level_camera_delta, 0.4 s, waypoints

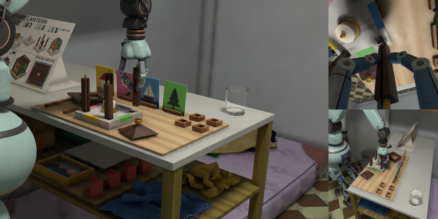R -74 393 1467, 3 100 -4, 100 -3 -4, 18, tips 0 -14 146, 14 9 146, -16 10 146. Base. Camera 1298, 1 30 95, 100 -4 0

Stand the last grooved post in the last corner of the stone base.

R485511501500514500485t500506497i491497497m510494495
